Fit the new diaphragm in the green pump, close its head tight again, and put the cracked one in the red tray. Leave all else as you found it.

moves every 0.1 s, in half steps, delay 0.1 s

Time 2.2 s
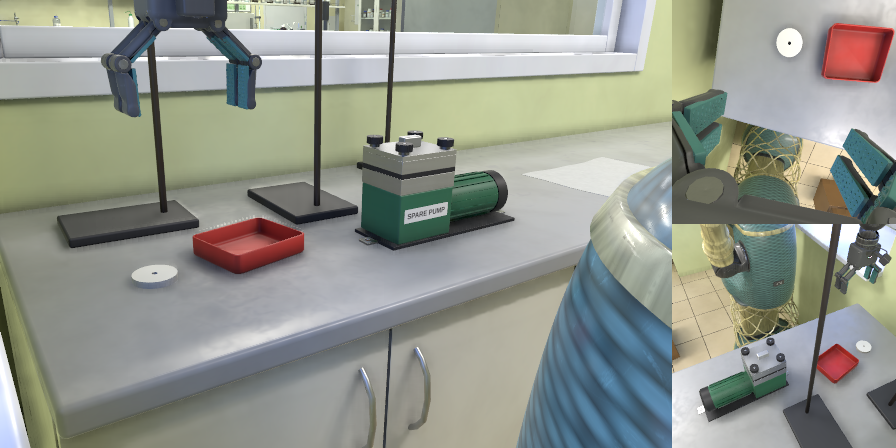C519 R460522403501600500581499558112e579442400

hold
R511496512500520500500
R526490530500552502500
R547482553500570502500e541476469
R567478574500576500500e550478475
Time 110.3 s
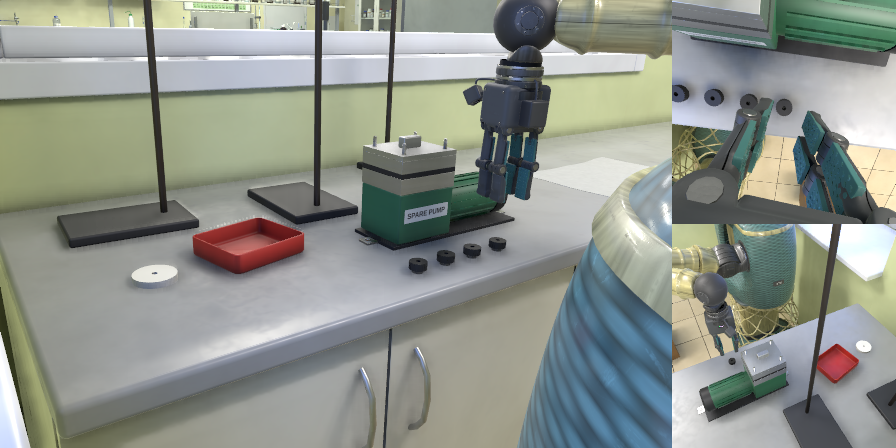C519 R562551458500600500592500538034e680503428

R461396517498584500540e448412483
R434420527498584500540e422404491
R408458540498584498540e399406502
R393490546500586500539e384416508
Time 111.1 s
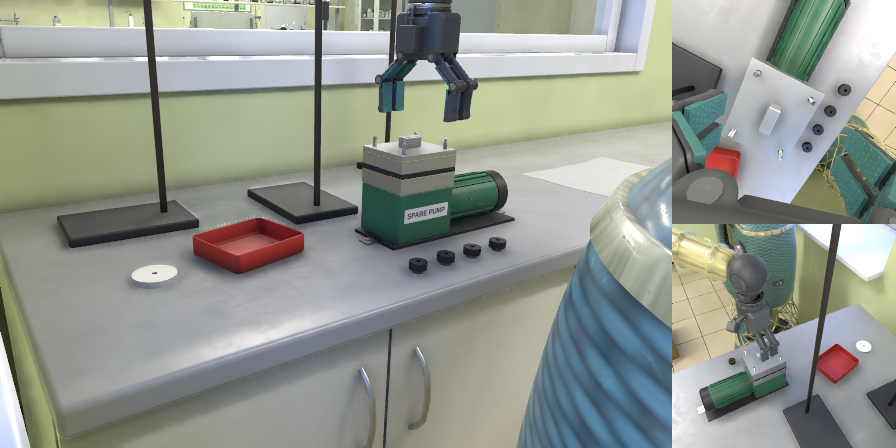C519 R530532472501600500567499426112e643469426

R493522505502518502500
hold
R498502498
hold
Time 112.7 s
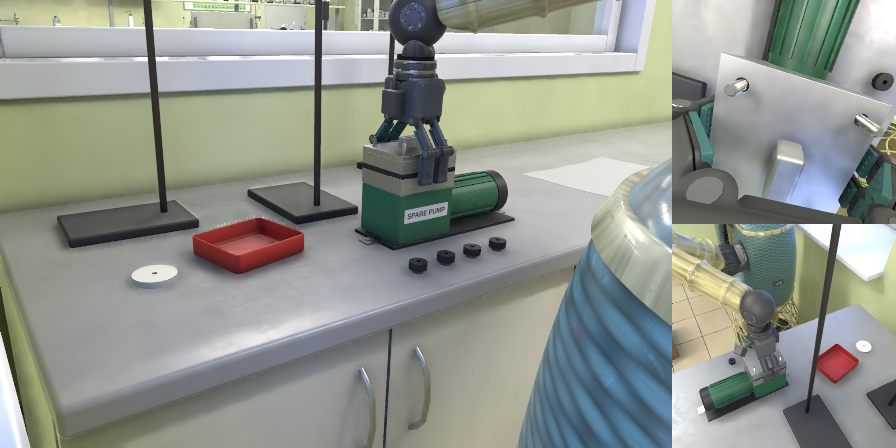C519 R528553473500600500557500418096e638472430

hold
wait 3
R500490500
R500480500
R498468498
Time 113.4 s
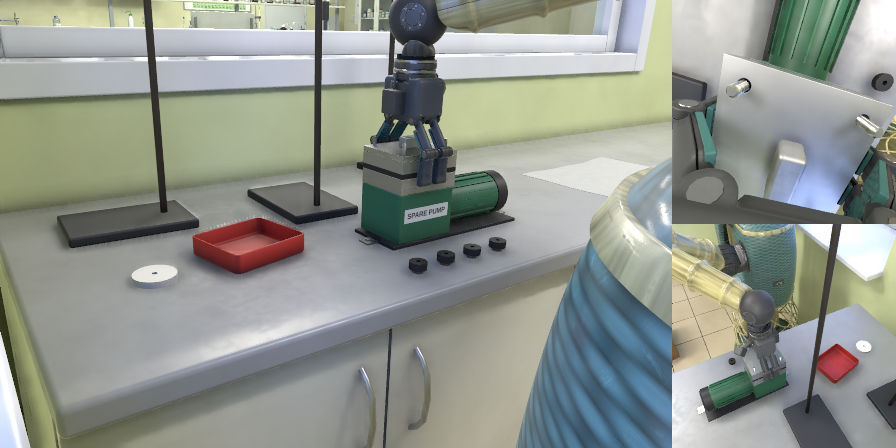C519 R528553473500600500557500418096e638472430

R498460498e505496495
R498460498e505496495
R500460500
R500460500
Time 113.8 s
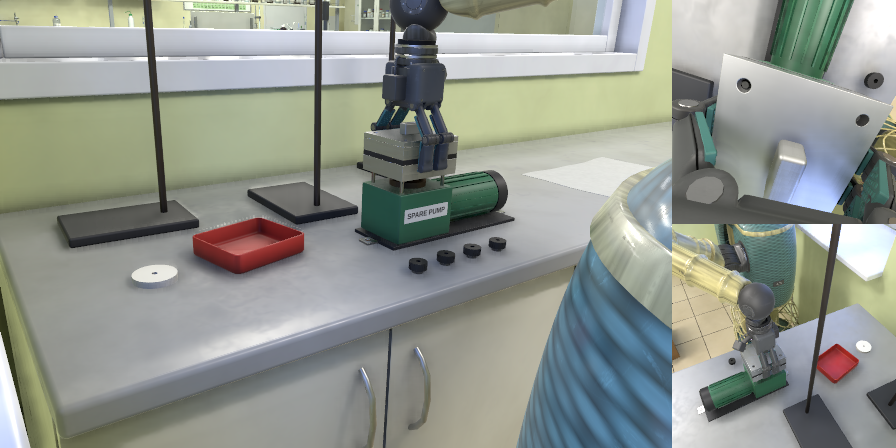C519 R528547473500600500557500418096e639471429

R500462498
R500462498
R498462498
R498460498e503496496
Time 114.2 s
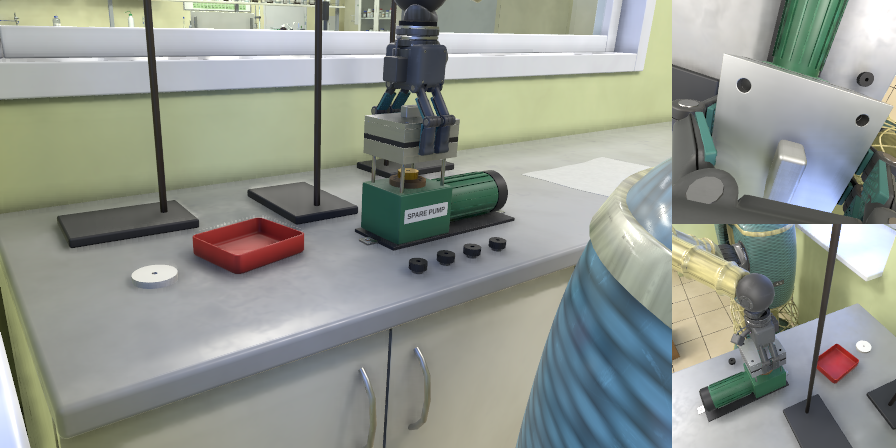C519 R528541473500600500557500418096e639469427

R500460498e502498498
R500460498e501494494
R500462498e497490492
R500472498e497492494
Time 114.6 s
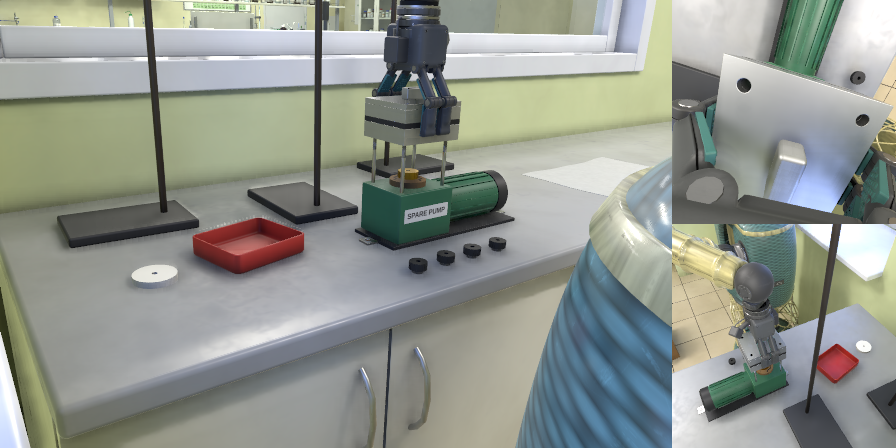C519 R528534473500600500557500418096e639468426

Re498496498
hold
hold
hold
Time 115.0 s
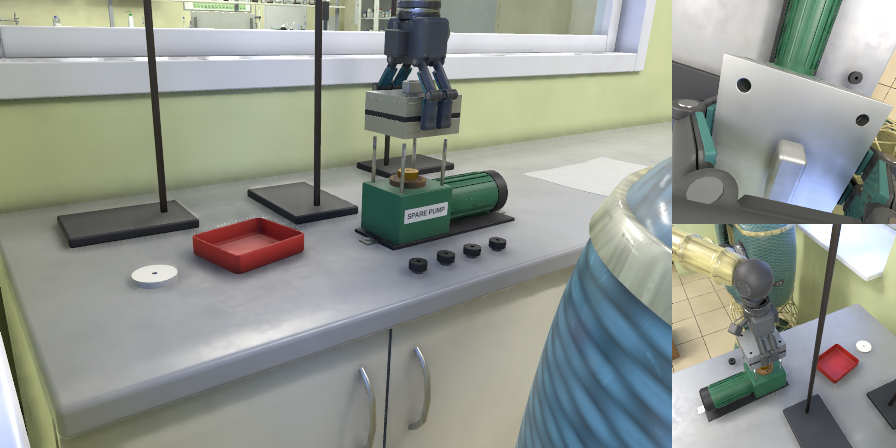C519 R528532473500600500557500418096e639467426

hold
R499490496
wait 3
R489466478
R476446454
R458452424e479468475
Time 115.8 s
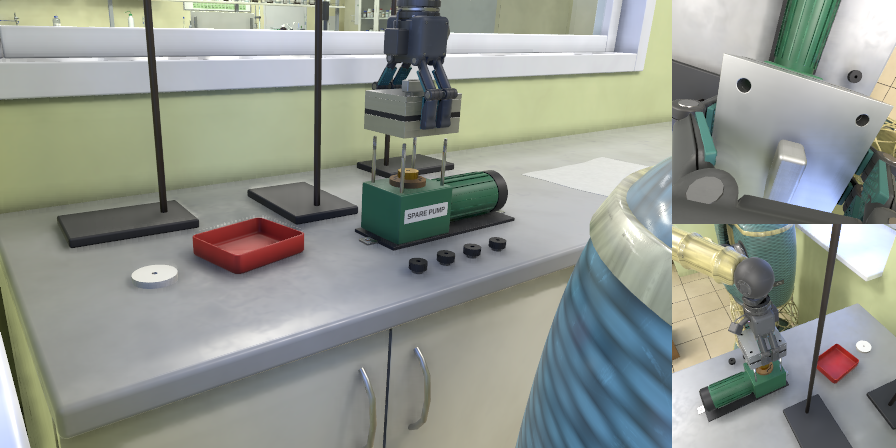C519 R527531472500600499557500418096e639466425

R446476406e473470478
R443492401e467468477
R443492399e463466477
R444490395e461466474
